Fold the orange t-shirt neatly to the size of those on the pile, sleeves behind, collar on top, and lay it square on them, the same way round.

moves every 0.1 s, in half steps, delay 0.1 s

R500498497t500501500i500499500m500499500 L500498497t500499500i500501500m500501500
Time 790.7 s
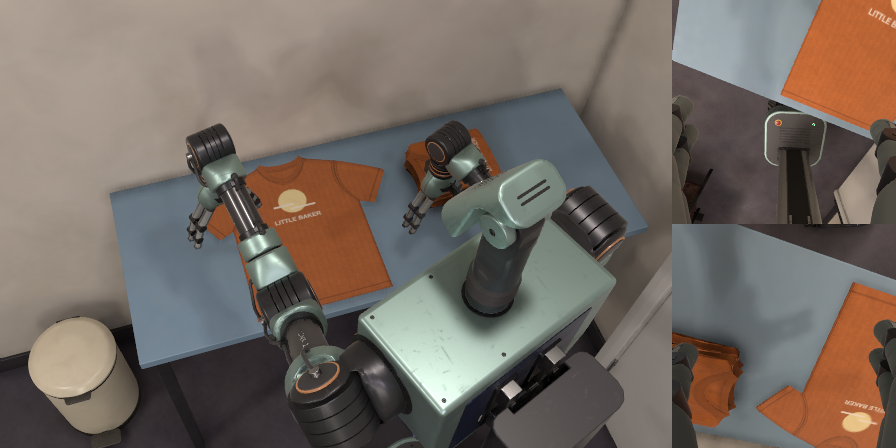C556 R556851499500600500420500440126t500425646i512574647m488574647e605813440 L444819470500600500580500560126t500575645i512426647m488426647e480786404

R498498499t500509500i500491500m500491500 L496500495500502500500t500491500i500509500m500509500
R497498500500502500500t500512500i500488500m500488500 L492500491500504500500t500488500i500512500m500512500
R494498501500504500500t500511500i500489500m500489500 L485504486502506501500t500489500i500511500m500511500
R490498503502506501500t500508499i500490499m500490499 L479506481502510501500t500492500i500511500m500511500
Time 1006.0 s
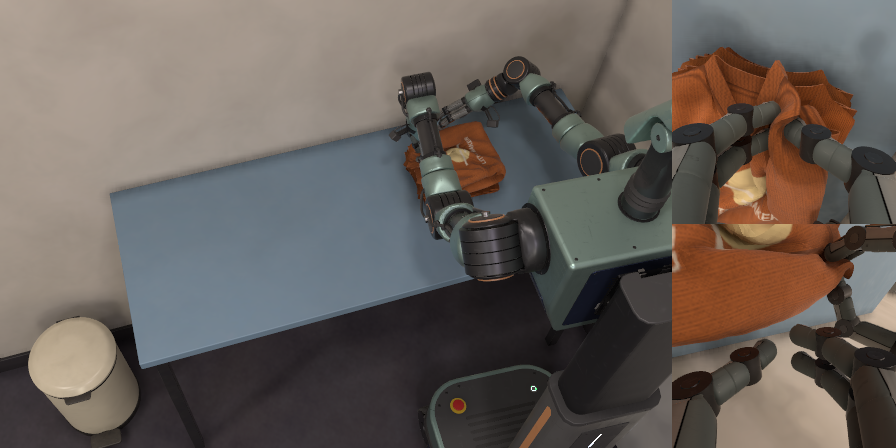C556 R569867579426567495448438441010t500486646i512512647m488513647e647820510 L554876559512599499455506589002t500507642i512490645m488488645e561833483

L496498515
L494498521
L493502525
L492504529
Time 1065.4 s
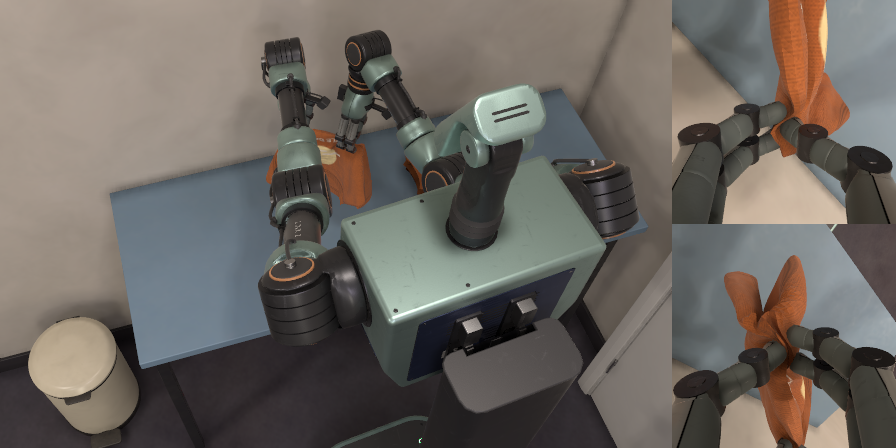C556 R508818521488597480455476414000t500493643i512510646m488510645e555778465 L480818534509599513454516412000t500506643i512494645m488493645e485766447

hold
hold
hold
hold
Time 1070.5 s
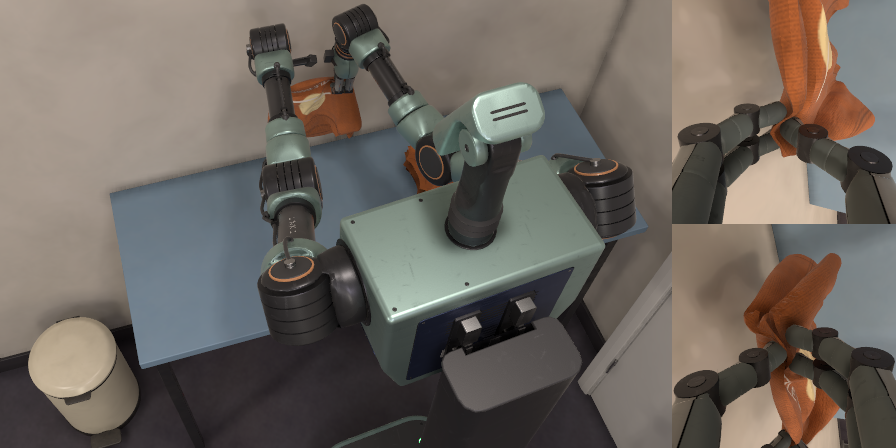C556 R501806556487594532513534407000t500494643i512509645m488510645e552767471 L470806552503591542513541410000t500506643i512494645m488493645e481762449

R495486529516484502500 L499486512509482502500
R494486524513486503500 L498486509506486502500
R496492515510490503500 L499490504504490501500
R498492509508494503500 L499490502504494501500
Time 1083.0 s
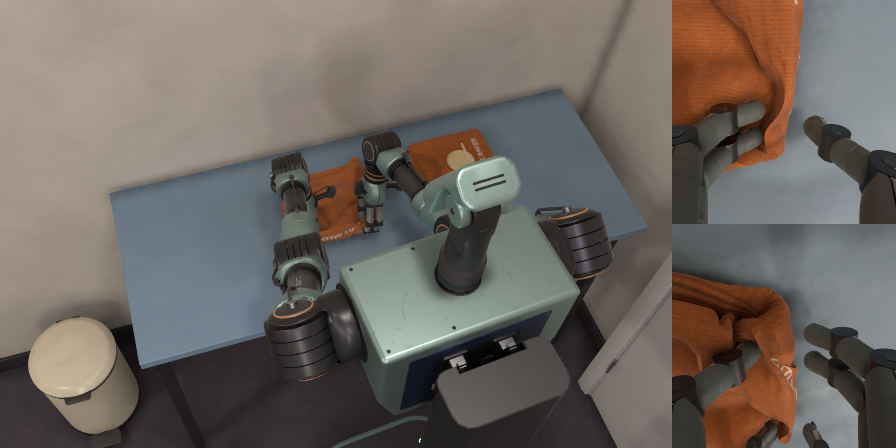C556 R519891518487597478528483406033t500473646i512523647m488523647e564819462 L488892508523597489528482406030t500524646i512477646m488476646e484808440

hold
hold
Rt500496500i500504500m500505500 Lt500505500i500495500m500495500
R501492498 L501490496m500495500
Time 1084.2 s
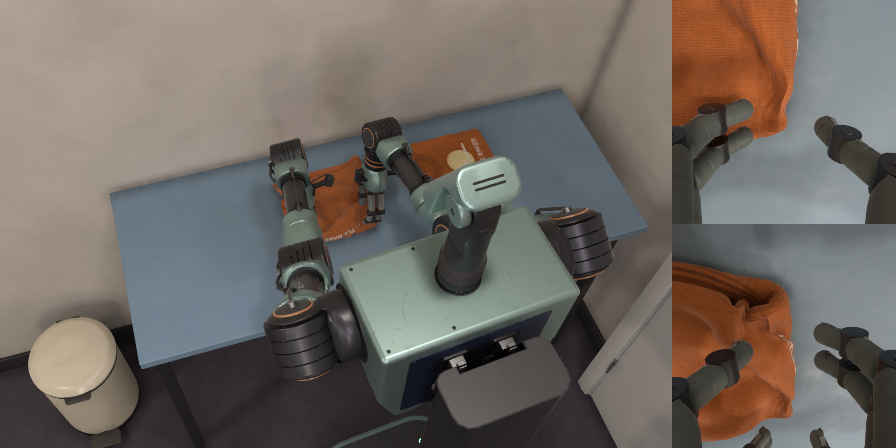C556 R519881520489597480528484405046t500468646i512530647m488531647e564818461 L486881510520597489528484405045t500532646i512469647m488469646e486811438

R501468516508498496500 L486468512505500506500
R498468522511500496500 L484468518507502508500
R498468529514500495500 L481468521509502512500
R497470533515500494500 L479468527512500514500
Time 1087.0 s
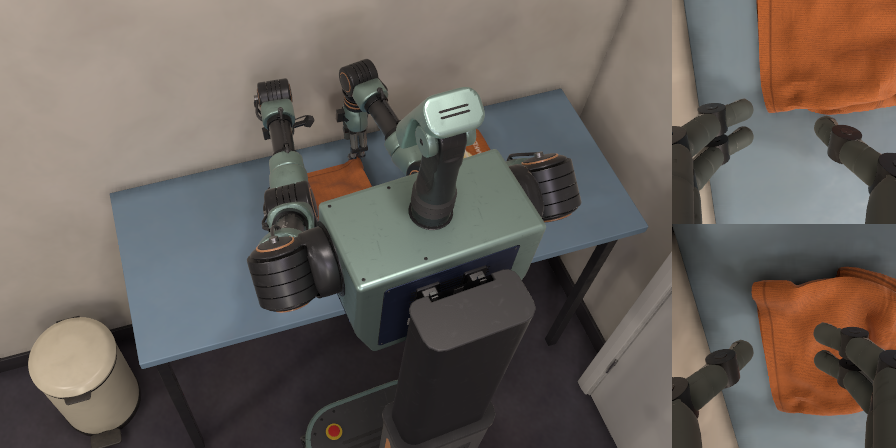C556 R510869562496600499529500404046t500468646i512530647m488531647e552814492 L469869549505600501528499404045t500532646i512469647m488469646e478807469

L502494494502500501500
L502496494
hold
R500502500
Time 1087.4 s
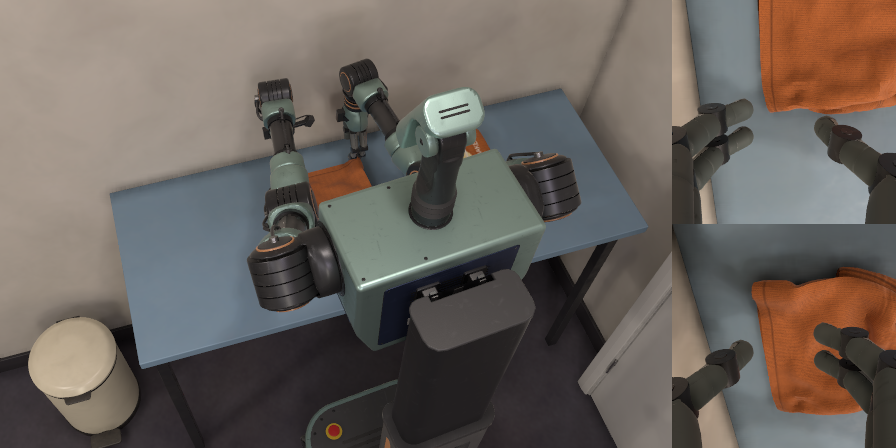C556 R510869561495600499529500404046t500468646i512530647m488531647e552814492 L469869549505600502528500404045t500532646i512469647m488469646e478808469

R500512500e501510506 L498512499e496508505
R501528498e499528504 L500528497e496526505
R502544497e500540503 L501544496e496538505
R502550497e502540504 L501548498e496536505
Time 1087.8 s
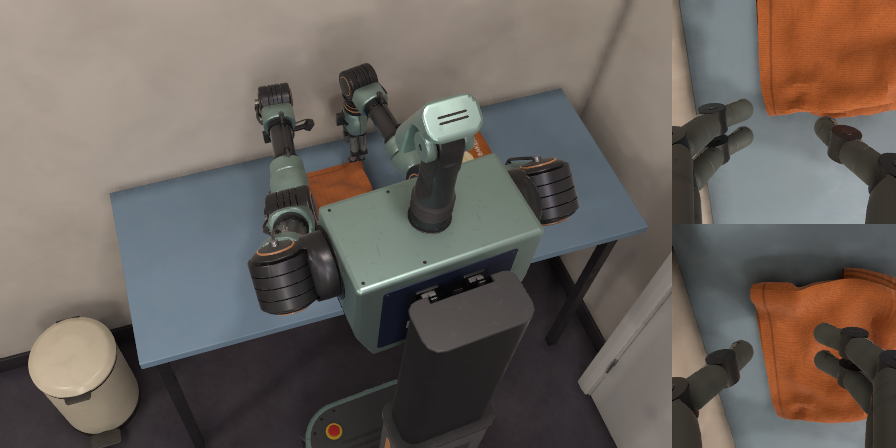C556 R510874561495600499529500404046t500468646i512530647m488531647e552817492 L469874549505600501528500404045t500532646i512469647m488469646e478811469

R501550496e502540504 L501550498e496536505
R500542497e499538504 L500542497e496538505
R500534497e499536504 L500534497e498538503
R501524498e499538504 L501526496e498538503
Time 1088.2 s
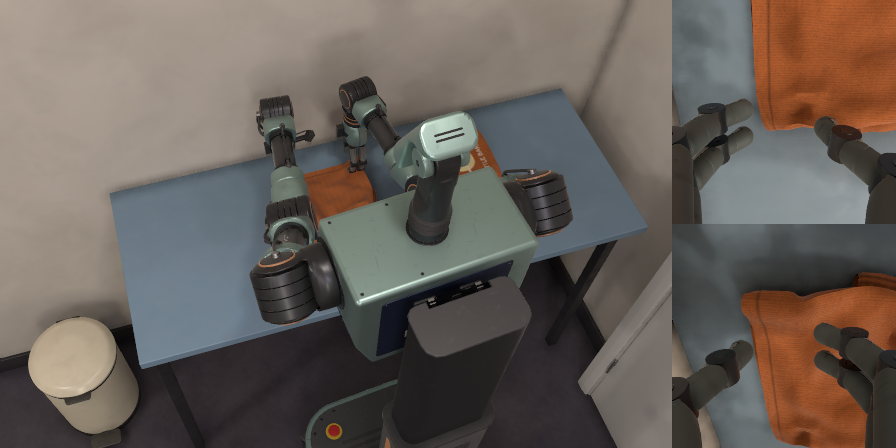C556 R510884561496600499529500404046t500468646i512530647m488531647e552826492 L469884549505600501528500404045t500532646i512469647m488469646e478819469

R501510498
hold
hold
hold
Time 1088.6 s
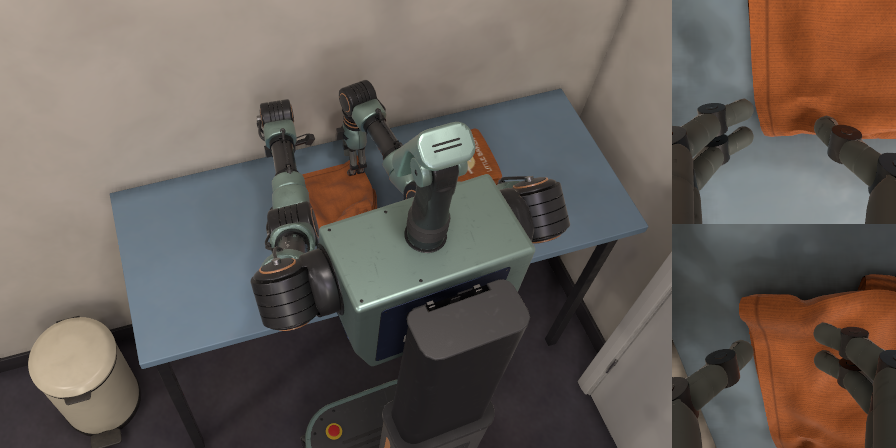C556 R510886562495600499529500404046t500468646i512530647m488531647e552831492 L469886549505600502528500404045t500532646i512469647m488469646e478825469

hold
R501504498t500501500m500499500 L500504497t500498499i500501500
R501506498i500499500 L498508496t500498500i500502500m500503500
R501512498500500497500t500505499i500496499m500496499 L496512495500500503500t500495499i500503500
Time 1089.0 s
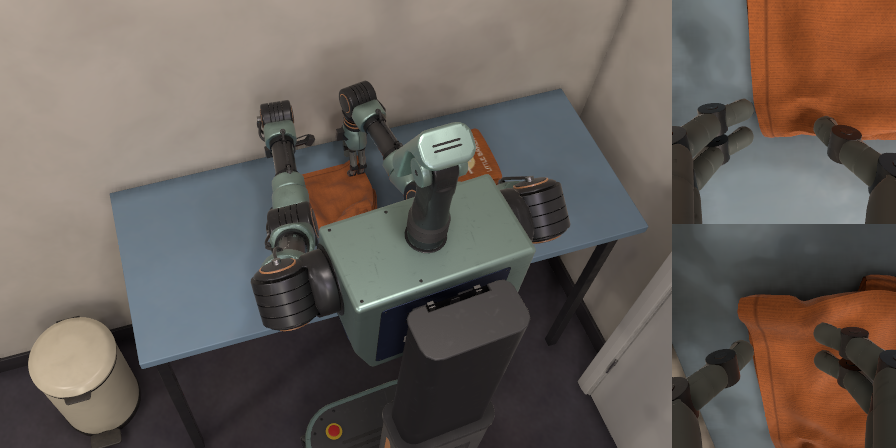C556 R510887561495600499529500404045t500468646i512530647m488531647e552831492 L469887549505600501528500404044t500531645i512470647m488469646e478825469

R503516500t500503500i500497500m500496500 L495516496t500497500i500503500
R502518501500500497500t500505499i500496499m500496499 L495520496500500503500t500496499i500503499m500503499
R502520501501500496500t500511497i500491498m500491498 L494520495499500504500t500490497i500508498m500508498
R502520501t500502500i500498500m500498500 L494520495t500499500i500501500m500501500
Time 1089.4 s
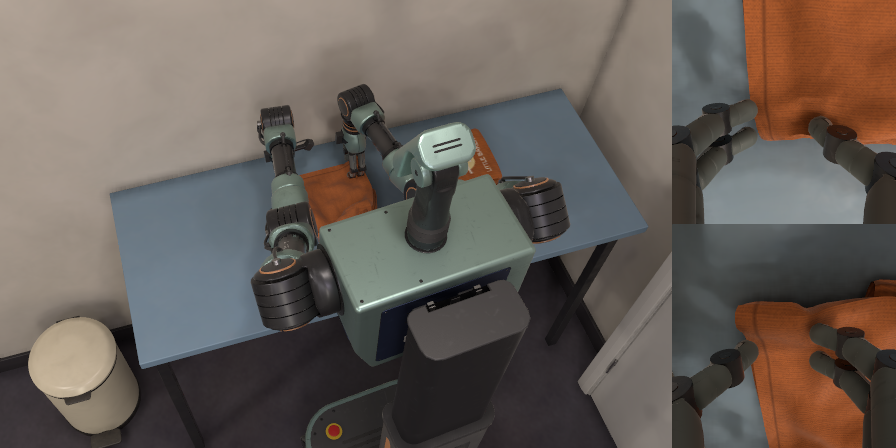C556 R511891562498600498529499404036t500473645i512526646m488526646e552830493 L468891548503600501528500404036t500527645i512473646m488473646e478825469

R501520498500500497500t500506499i500494499m500494499 L494518495500500503500t500494499i500505500m500505500
R501516498t500497502i500502501m500502501 L495514496502500504500t500503502i500499501m500500501
R500510500501500498500t500498501i500501501m500501501 L498512496t500498500i500502500m500502500
R502506501i500502501 L498508496t500494499i500505499m500505499
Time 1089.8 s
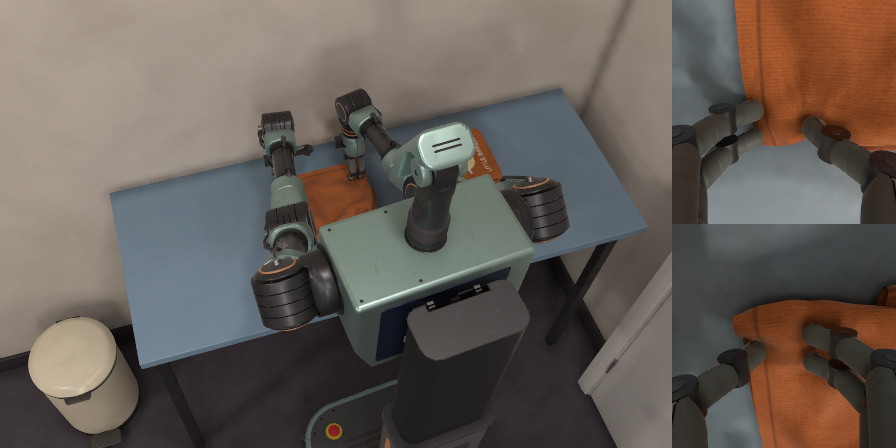C556 R511895562500600498529498404028t500477645i512522646m488522646e552829495 L467895548500600501528501404029t500523645i512477646m488477646e477825469

R501504498 L498504496t500490497i500508498m500507498
R502504497498500499500t500505499i500496499m500496499 Lt500486495i500511497m500511497
Rt500512497i500491498m500491498 L500504497t500487495i500511497m500511497
Rt500520493i500485496m500485496 Lt500490497i500509498m500509498
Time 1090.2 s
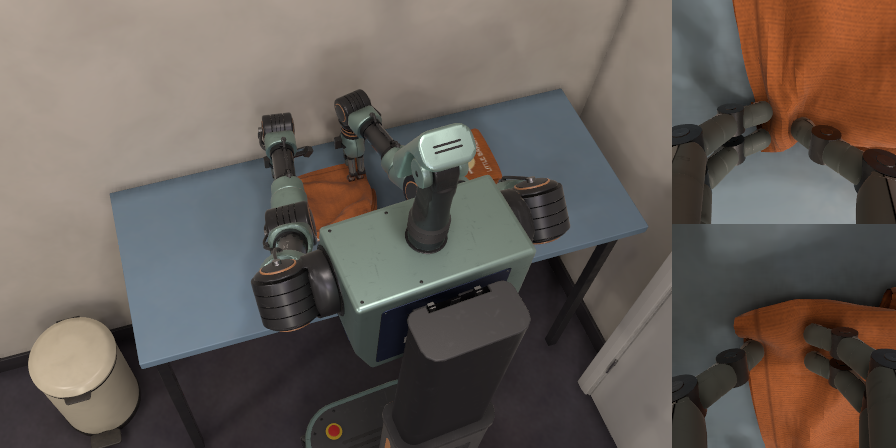C556 R511896563501600498529498404027t500478645i512522646m488522646e551828496 L466896548500600501528501404009t500511641i512485644m488485644e477825469

Rt500521491i500483494m500483494 Lt500495499
Rt500516493i500486495m500486495 L501498496502500501500t500498501i500503500m500503500
Rt500509497i500491497m500491497 L501498496i500503500m500503500
Rt500507498i500492498m500493498
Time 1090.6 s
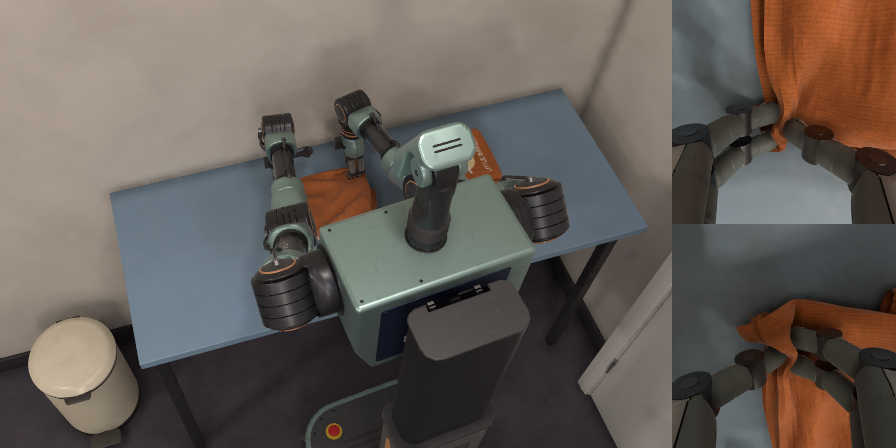C556 R511896563501600498529498404001t500493640i512510643m488511643e551828496 L466896548500600502528502404002t500508641i512489644m488488644e477825469

Rt500509496i500490497m500491497 Lt500495499i500505499m500505499
Rt500511495i500489496m500489496 Lt500492498i500508498m500508498
R500498497498500499500t500512495i500488496m500488496 Lt500490496i500510497m500510497
Rt500513494i500488495 L501500496502500501500t500487494i500513495m500512496
R500500500t500514493i500487495m500487495 Lt500486492i500514494m500512495
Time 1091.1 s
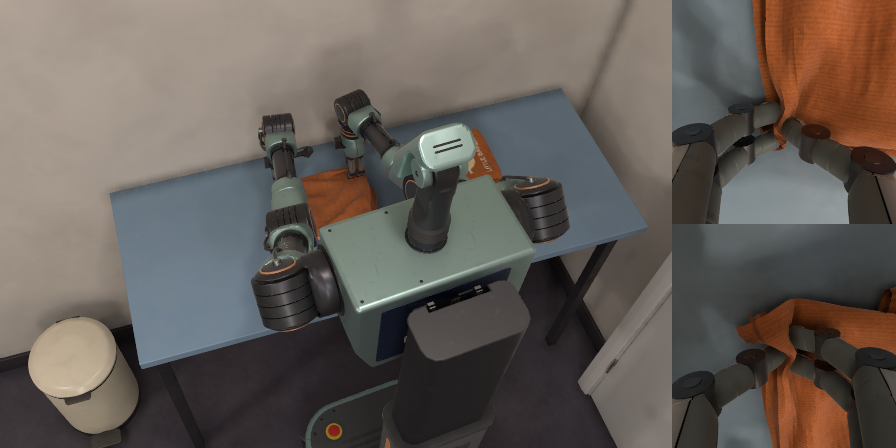C556 R511896563501600497529497404000t500493641i512510644m488510644e551827496 L466896548499600502528502404000t500507642i512490645m488491644e477825469

R501500498499500502500i500486494m500486494 Lt500484492i500514494m500513495
R501500498497500500500t500515492 L500502497502500501500i500515494
hold
L501502496503500500500t500484491m500513494
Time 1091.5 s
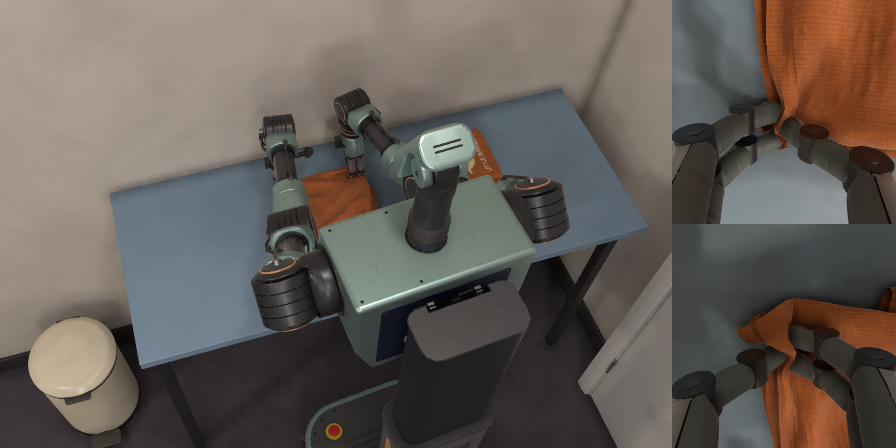C556 R511896563501600496529496404000t500493642i512509644m488510645e551826497 L466896548499600504529504404000t500506642i512490645m488492644e478826468

Li500516493
hold
hold
Lt500483491
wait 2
Lm500514494
R501496498 L500498497
R501486498e499482504 L500488497e496482505
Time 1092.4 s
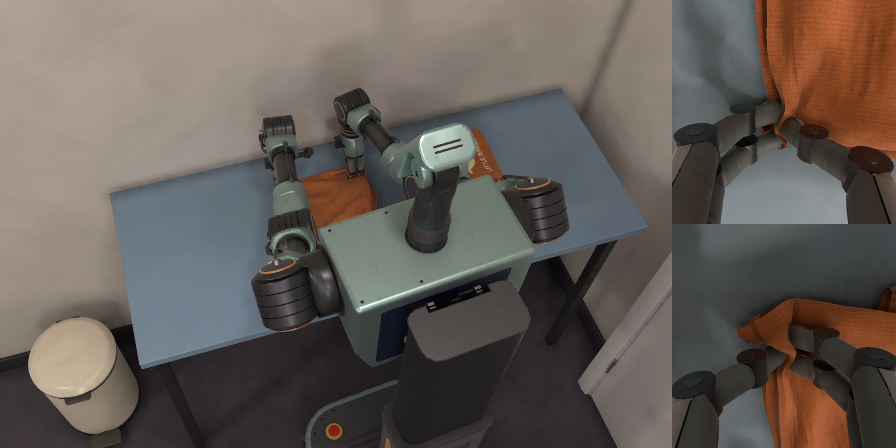C556 R511896563501600496529496404000t500493642i512509644m488510645e551826498 L466896548499600505529505404000t500506642i512491646m488492644e478827467

R501472498e499464504 L500474497e496466505
R500454497500500500500e499452504 L501456496e496452505
R501444496e499452504 L502446494e499452504
R501440496e499452504 L502440497e499450504
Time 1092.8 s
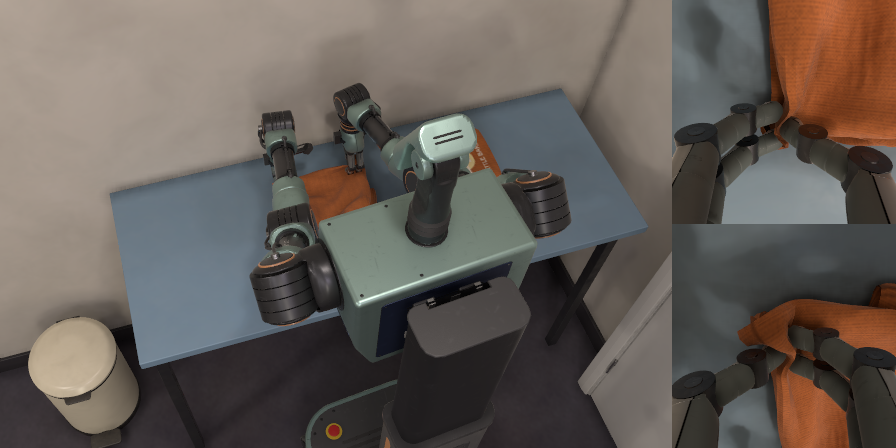C556 R511891563501600496529495404000t500493642i512509644m488510645e551821498 L466891548499600504529504404000t500505642i512491645m488493645e478823467

R502450497e499452504 L502448497e498450506
R502454497e499452504 L501452498e496450505
R501456498e501450506 L500456497e496450505
R501454498e499450504 L500456497e496450505
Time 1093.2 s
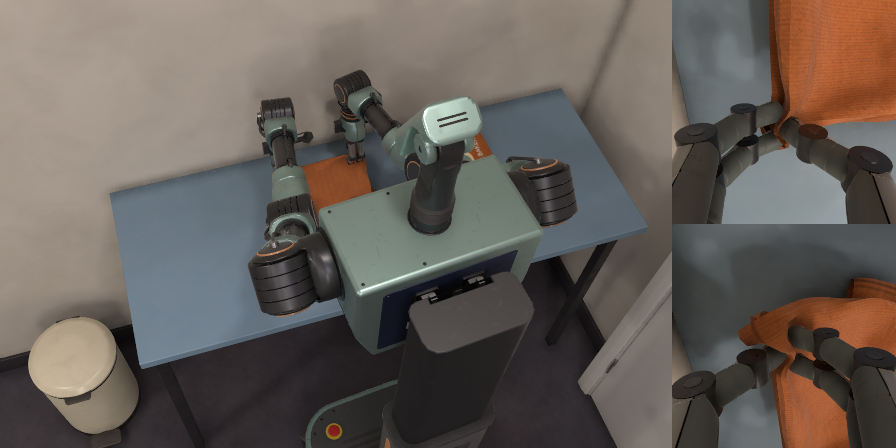C556 R511880563501600496529495404000t500493642i512509644m488510645e551811497 L466880548499600504529505404000t500505642i512491645m488493645e479813467

R501454496e499450504 L500456497e496450505
R501452496e499450504 L501452496e496448505
R501454496e499448504 L501452496e496448505
R502460497e499446507 L501460496e495448506
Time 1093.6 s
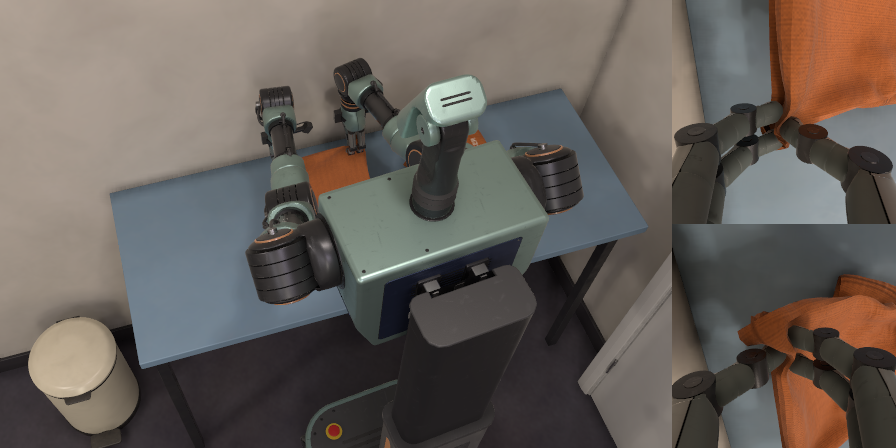C556 R511871563501600496529495404000t500493642i512509644m488510645e551802497 L466871548499600504529505404000t500505642i512491645m488493645e479804467

R502472497e500454510 L501474498e494454508
L500486497
hold
hold
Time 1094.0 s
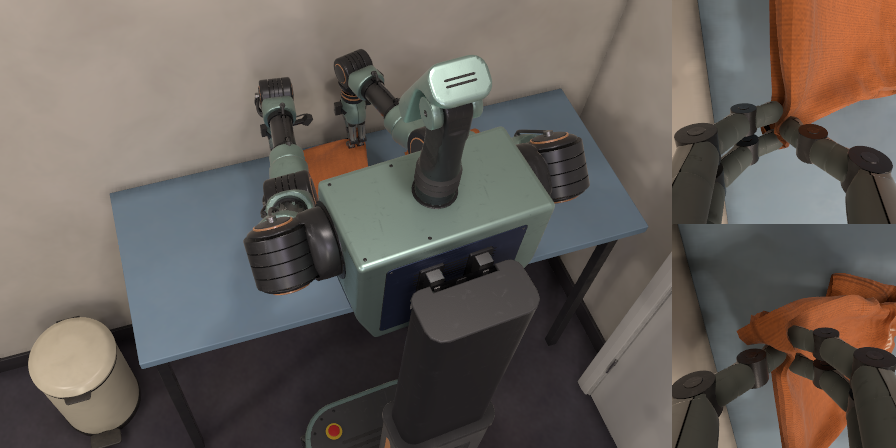C556 R511865563501600496529495404000t500493642i512509644m488510645e551794498 L466865548499600505529505404000t500505642i512491645m488493645e478796467

hold
hold
hold
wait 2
B499500500
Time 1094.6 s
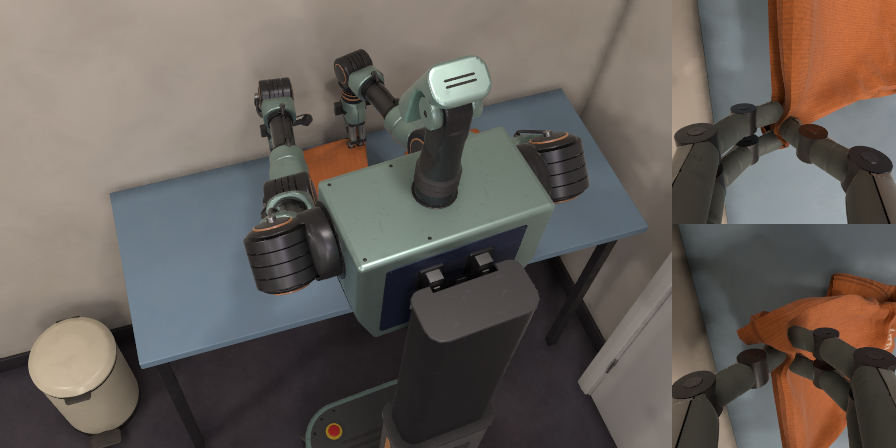C556 R511865563501600496529495404000t500493642i512509644m488510645e551795497 L466865548499600505529505404000t500505642i512491645m488493645e479797466

B493500500
B481500500
B467500500
B455500500
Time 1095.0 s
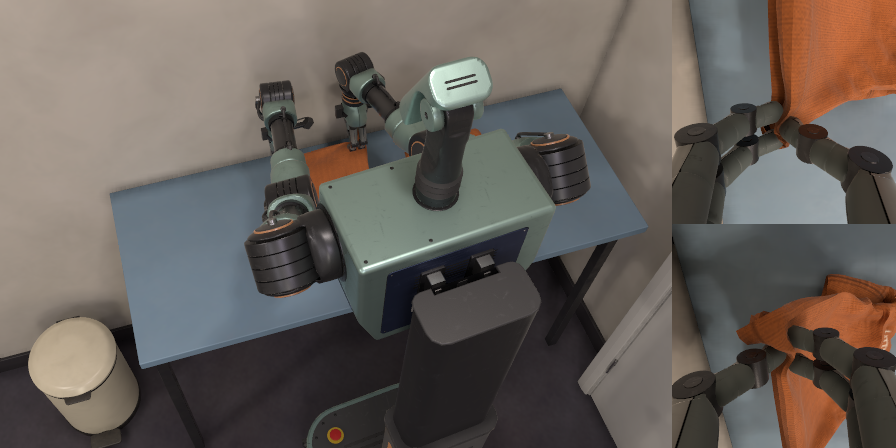C556 R512866560502600495528495404000t500493642i512509644m488510645e552795494 L467866545499600504529504404000t500505642i512491645m488493645e480797463

B446500500
B439500500
B437500500
B435500500
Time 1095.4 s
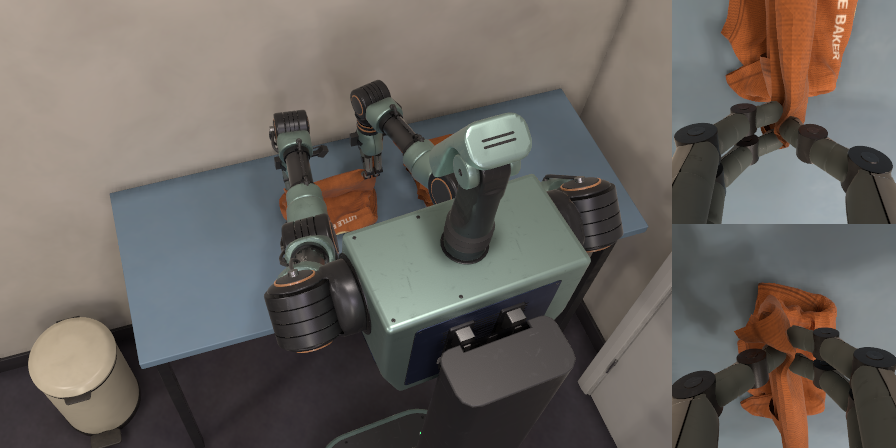C556 R521865536501600496529496404000t500493642i512509644m488510645e560796473 L477865521499600505529505404000t500505642i512491645m488493645e488798443

B439500500
L499500502 B442500500
B449500500
B458500500
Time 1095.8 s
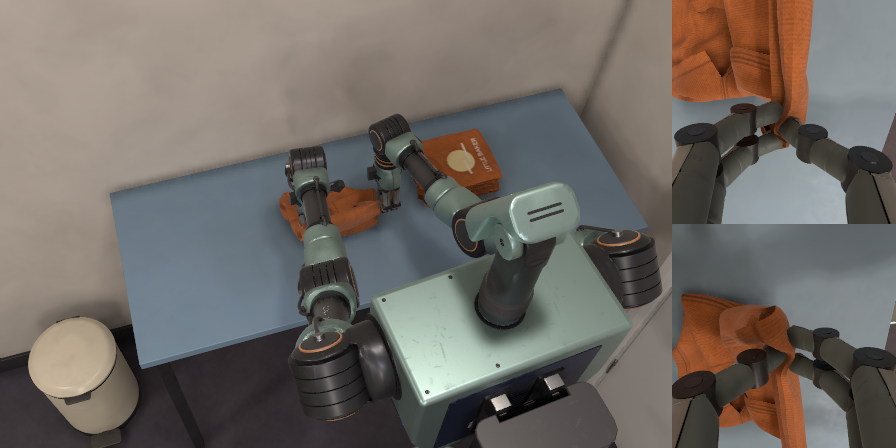C556 R530865512501600496529495404000t500493642i512509644m488510645e569795450 L486865497499600505529505404000t500505642i512491645m488493645e497797419

B471500500
B483500500
hold
hold
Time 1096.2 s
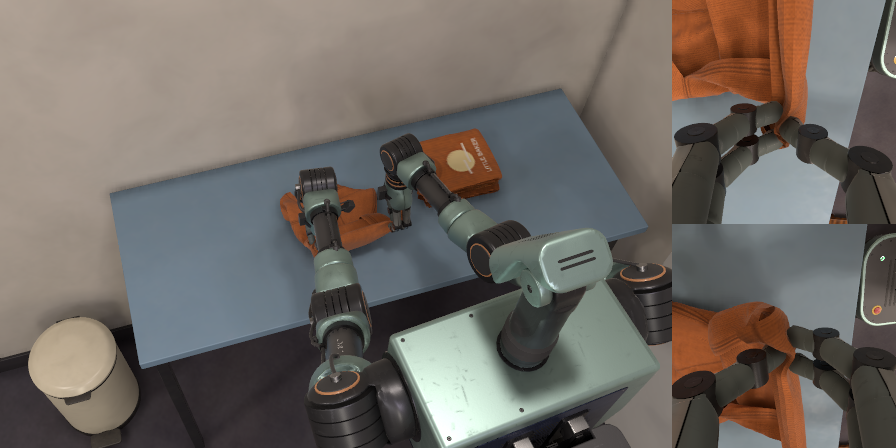C556 R534865501501600496529496404000t500493642i512509644m488510645e574794437 L490865486499600505529505404000t500505642i512491645m488493645e501796406

hold
hold
L505492491500500500500
hold
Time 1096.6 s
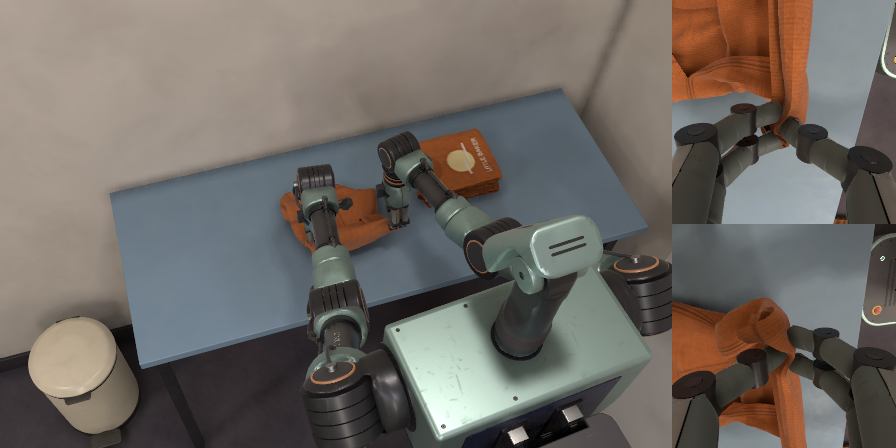C556 R534866503501600495529495404000t500493642i512509644m488510645e574795437 L489866488499600504529504404000t500505642i512491645m488493645e501796406

L502496494
L500500497
hold
hold
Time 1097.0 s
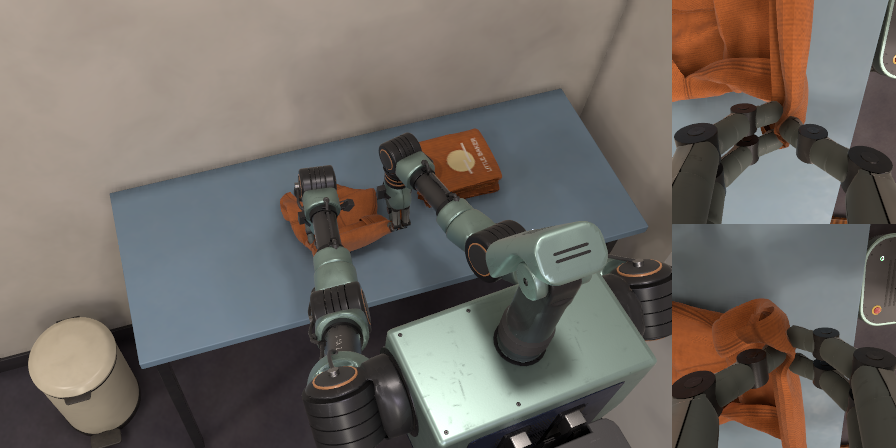C556 R534865502501600496529495404000t500493642i512509644m488510645e574795437 L489865487499600504529504404000t500505642i512491645m488493645e501796406

hold
R502496494
hold
R503498490499498502500 L503498490497498498500
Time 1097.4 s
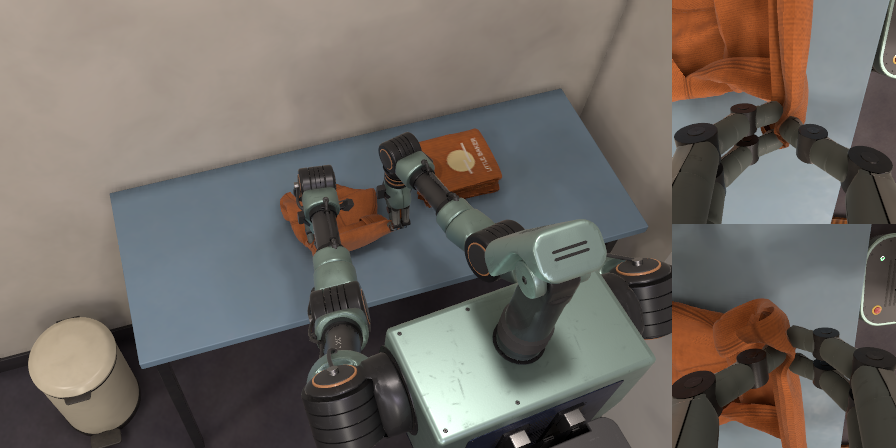C556 R534865502501600496529495404000t500493642i512509644m488510645e574795436 L489865487499600504529504404000t500505642i512491645m488493645e501796406

R505500484496494502500 L504500485494494495500
R510504475493494502500 L507502475491494493500
R513506467490498503500 L510506465485498491500
R515510458488500503500 L512510456481498488500
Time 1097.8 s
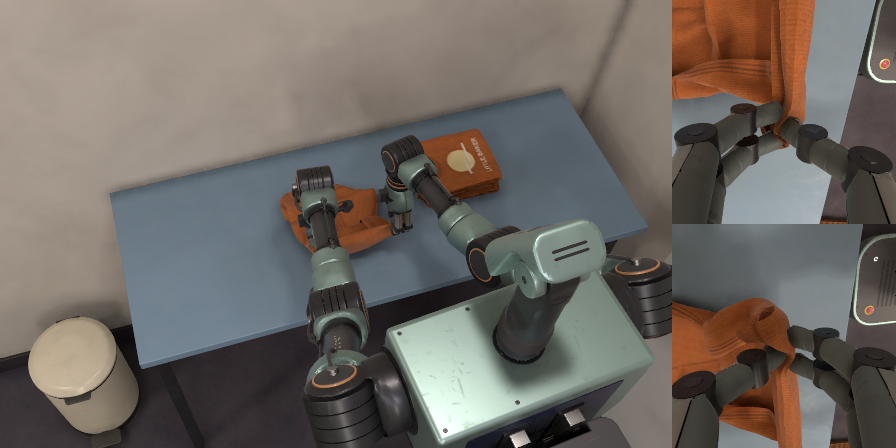C556 R535866498500600492531492405000t500493642i512509644m488510645e575797435 L491866484503600499532498405000t500505642i512491645m488493645e501797406

R514512455487500500500 L512512456480498490500t500483491
R516518454486498499500 L514520453482498491500
R513522457485498496500 L514522455485500493500i500516493
R515528458484500495500 L513528454484500495500m500514493
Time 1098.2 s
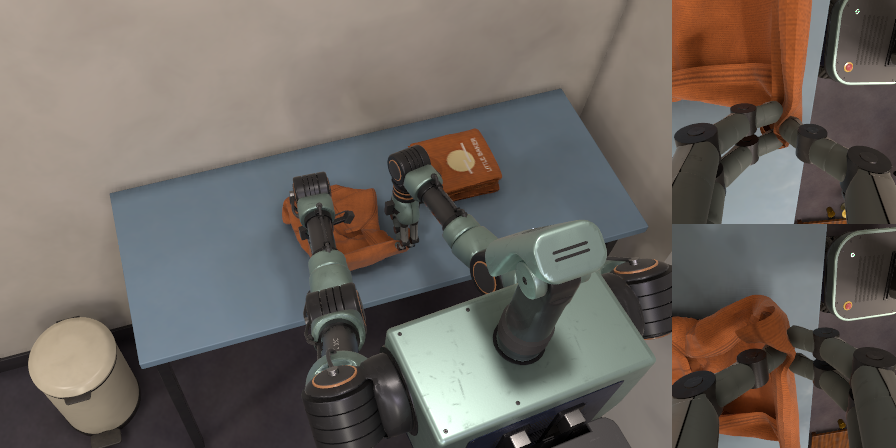C556 R538870489500598482532483407000t500493642i512509644m488510645e577802431 L494870474511598485532483407000t500505643i512491646m488493645e500797405

R512532459485500496500 L513530457485500496500t500483490i500517492
R513534460488498496500 L513532457488498496500
R514532463490498497500 L513532460490498497500
R513530464490500497500 L512530461491498498500
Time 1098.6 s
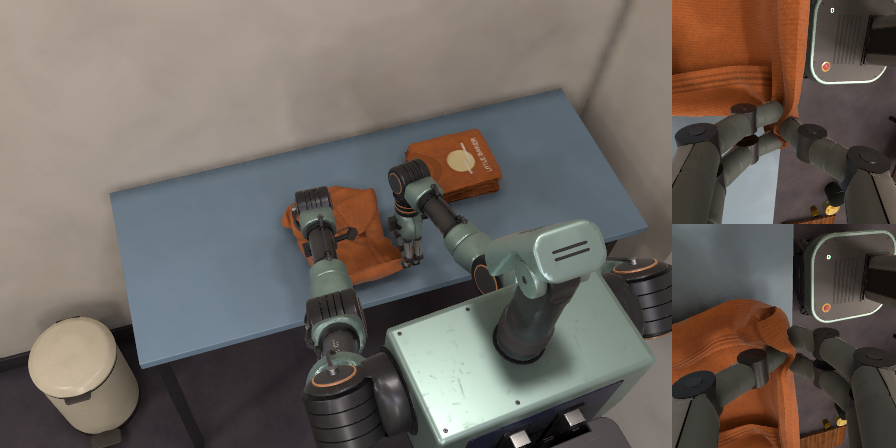C556 R541877481504596472532473409000t500493641i512509645m488510645e578804430 L497877466514596476532472409000t500505643i512491646m488493645e500799404

R511530466492500497500 L513530464492500497500
R512532469494498498500 L511530466494500498500
R509532472496498499500 L509530469496500499500
R508528476 L508528473497498498500
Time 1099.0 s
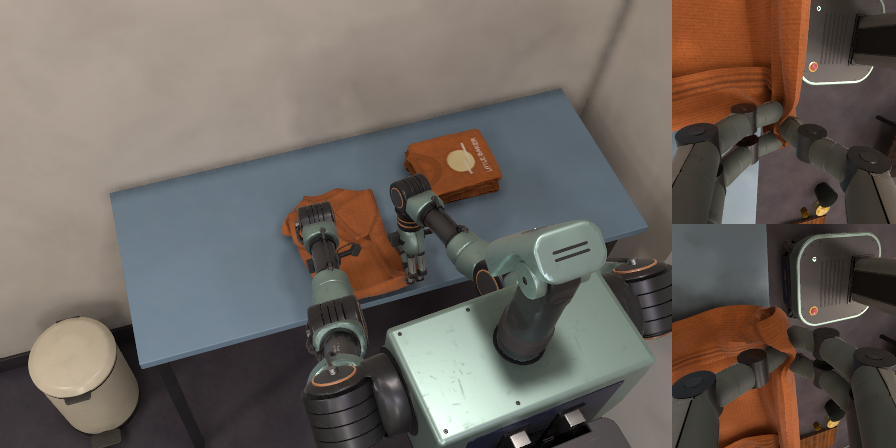C556 R544884475506594467532467411000t500493641i512509645m488510645e579805428 L499884459516594471532467411000t500505643i512491646m488493645e500801402

R508526476497500500500 L508528476
R506524479 L506524479498500499500
R506520482497502500500 L505520481500500497500
R504514488499502502500 L501512488
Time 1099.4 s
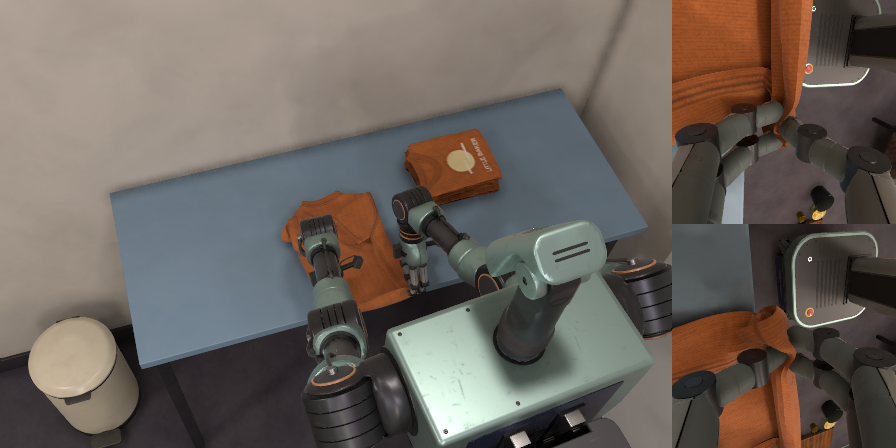C556 R545890470506594465532465412000t500493641i512509645m488510645e580807427 L501890455517594469532465412000t500505643i512491646m488493645e500803400

R503508492 L502508491
L501502496
hold
hold
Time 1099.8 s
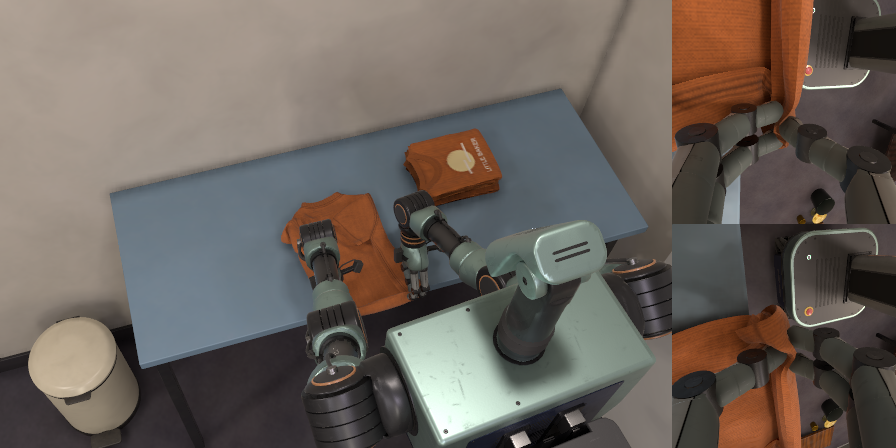C556 R546892469505593465531465412000t500493641i512509645m488510645e581807426 L501892454518593470532465412000t500505643i512491646m488493645e500803400

Rt500515493
Rt500510496i500490496m500490496 L501498496t500488494i500512495m500510496
R502498497t500498501i500500499m500500499 Lt500501500i500501499m500499500
R501498496498500499500t500489503i500507501m500506501 L501496493498500499500t500509502i500495500m500494501
R503498492t500482504i500513502m500513502 L502496491t500518503i500487501m500486502
R503496490497500500500t500487503i500509502m500508502 L501496488496500499500t500512502i500492501m500492501
R505496484496500499500t500488501i500511501m500511501 L504498485494500498500t500513501i500489501m500489501
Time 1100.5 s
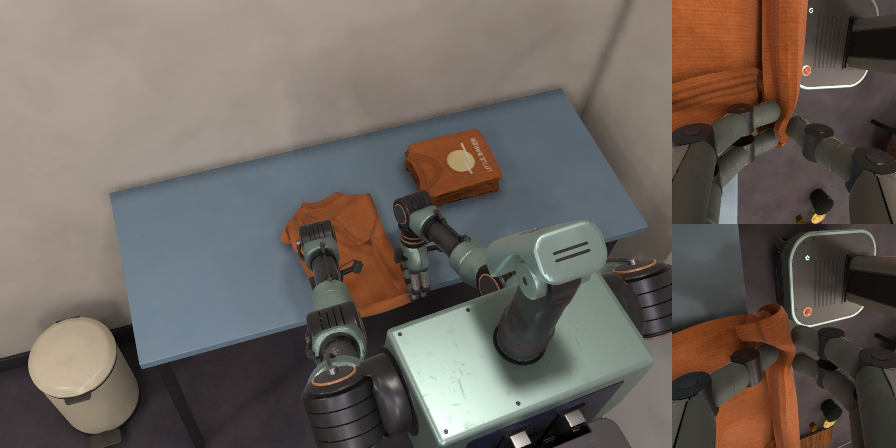C556 R546892469506593464531464412014t500484645i512515646m488515646e580807426 L501892453519593469531464412009t500513645i512487646m488487646e500803399

R506496482494500498500t500497500i500504500m500504500 L503496482494500498500t500504500i500496500m500496500
R505498484494500498500t500493500i500508500m500509500 L503496482493502499500t500508500i500491500m500491500
R505496486494500498500t500497500i500504500m500504500 L503496482493502499500t500503500i500496500m500496500
R506492489494500498500t500492500i500508500m500508500 L503492487494502498500t500508500i500492500m500491500
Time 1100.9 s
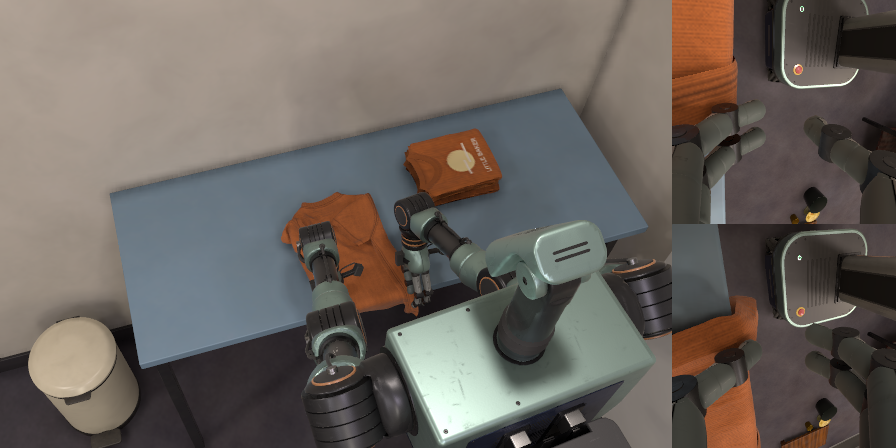C556 R547892466507592460531460413033t500474646i512524647m488524647e581808425 L502892450520591464531460414030t500524646i512477647m488478647e500803400

R505490491494500498500t500497500i500503500m500503500 L501490488494500498500t500503500i500497500m500496500
R505486494496500499500t500494500i500506500m500506500 L499484492496502499500t500506500i500493500m500493500
R504480495496502499500 L498478493t500503500i500496500m500497500
R504476498498504499500i500504500 L498476496498504499500t500504500i500495500m500496500
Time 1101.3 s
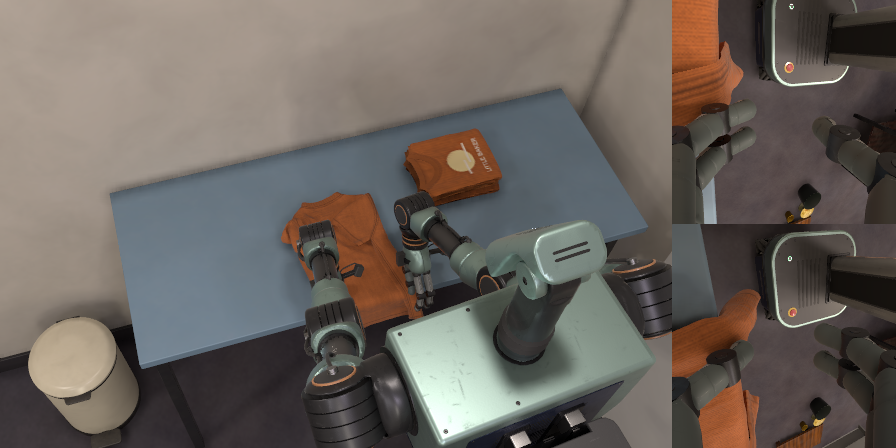C556 R548890465508590457530456415046t500468646i512531647m488531647e581808426 L502891448520589460529456415043t500531646i512471647m488470647e499802401

R502474501501504498500m500502500 L497474500501506498500t500503500m500497500
R501474506502506497500 L492472507504508498500
R499470514505510496500 L490470510505510496500
R498464519506512495500 L487464517508512496500
